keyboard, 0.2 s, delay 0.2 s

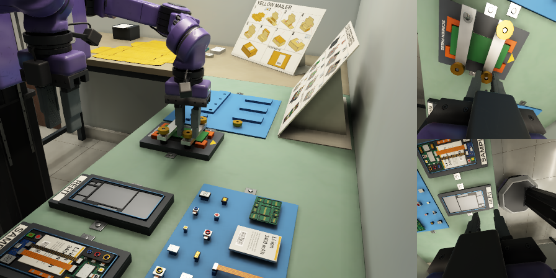R -244 254 540, 0 100 0, -95 0 32, 33. L -36 354 724, 0 100 0, 98 0 -20, 25. Base. Camera 411, 2 46 89, 100 -4 0

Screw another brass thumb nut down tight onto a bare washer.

L> x25
